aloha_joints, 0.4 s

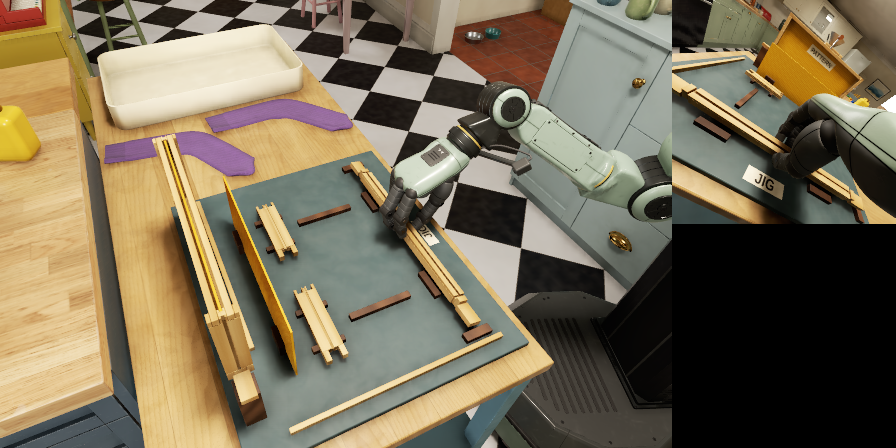R joints 11 6 115 26 -78 -28, 616 13 50, 20 10 -97, 90 38 23, 16, tips 20 38 148, 30 74 150, 8 74 149, -13 45 71. Torso joints 605. Base. Camera 775 577 658, -3 -68 -73, -100 4 1
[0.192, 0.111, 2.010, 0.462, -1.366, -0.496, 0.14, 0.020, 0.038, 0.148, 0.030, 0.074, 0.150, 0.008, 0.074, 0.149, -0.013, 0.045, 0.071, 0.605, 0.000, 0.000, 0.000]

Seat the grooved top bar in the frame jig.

[0.197, 0.100, 1.997, 0.475, -1.351, -0.518, 0.01, 0.022, 0.059, 0.141, 0.029, 0.062, 0.146, 0.007, 0.063, 0.145, -0.013, 0.045, 0.071, 0.605, 0.000, 0.000, 0.000]
